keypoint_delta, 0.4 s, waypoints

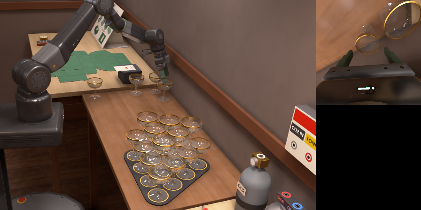R 86 776 1856, 31 95 -4, 14 0 99, 96. Base. Camera 908, 3 45 89, 100 -6 0

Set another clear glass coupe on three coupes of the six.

R500530499 B500500500
